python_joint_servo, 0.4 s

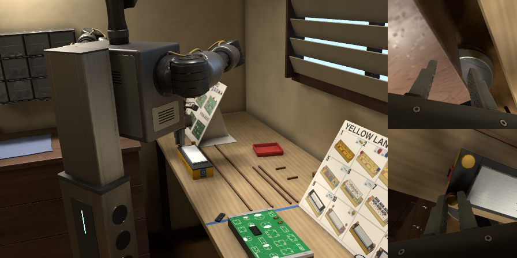R joints 92 -12 -108 102 -72 -2 27, 372 61 840, 0 0 -100, -7 -100 0, 16. L joints 103 47 -118 137 -71 -7 8, 369 303 881, 0 0 -100, 21 -98 0, 47. Torso joints 713. Base. Camera -785 -954 1415, 74 60 -32, 61 -79 -6
right.servo_j([1.600, -0.209, -1.882, 1.775, -1.250, -0.036, 0.471])
right.gripper.move(0.016)
left.servo_j([1.799, 0.828, -2.066, 2.388, -1.236, -0.127, 0.138])
left.gripper.move(0.047)
torso.move(0.713)
base.move(0.000, 0.000, 0.000)

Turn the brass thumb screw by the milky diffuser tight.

right.servo_j([1.592, -0.206, -1.874, 1.770, -1.261, -0.040, 1.481])
right.gripper.move(0.000)
left.servo_j([1.792, 0.829, -2.062, 2.385, -1.238, -0.130, 0.135])
torso.move(0.714)
base.move(0.000, 0.000, 0.001)
